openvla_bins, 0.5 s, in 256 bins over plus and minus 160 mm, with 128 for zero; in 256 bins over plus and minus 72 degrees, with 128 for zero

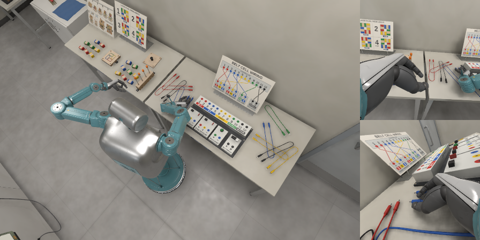R 65 -189 1774, 52 -61 60, 85 43 -30, 9, tips 15 30 124, 15 64 126, 6 44 74. L -430 -242 1620, 75 45 47, -32 89 -33, 9, tips 15 -29 125, 15 -64 126, 6 -44 75. Base. Camera 2387, -13 -39 -91

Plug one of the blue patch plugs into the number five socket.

129 129 132 128 128 128 23 128 128 128 128 128 128 128 127 128 128 128 128 128 128 128 25 128 128 128 128 128 128 128 128 128 128 128 128
